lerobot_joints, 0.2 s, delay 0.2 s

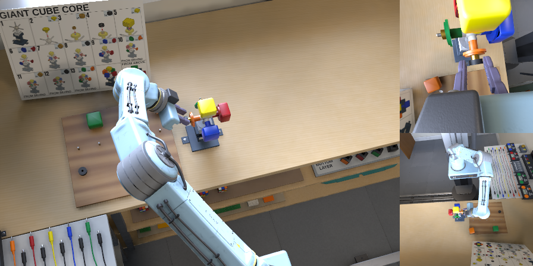R joints -36 63 -37 75 -31 84 74, 622 56 163, -20 -67 -71, -97 2 26, 29. Torso joints 553. Base. Camera 82 234 1336, 36 -16 -92, -28 -96 6
{"j1.pos": -36.2, "j2.pos": 63.2, "j3.pos": -37.1, "j4.pos": 74.6, "j5.pos": -30.7, "j6.pos": 84.5, "j7.pos": 74.4, "grip.pos": 40, "t1.pos": 552.9, "forward.pos": 0.0, "left.pos": 0.0, "turn_left.pos": 0.0}

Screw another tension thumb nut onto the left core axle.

{"j1.pos": -36.7, "j2.pos": 65.1, "j3.pos": -36.2, "j4.pos": 77.3, "j5.pos": -28.4, "j6.pos": 79.7, "j7.pos": 78.1, "grip.pos": 40, "t1.pos": 552.7, "forward.pos": 0.0, "left.pos": 0.0, "turn_left.pos": 0.0}
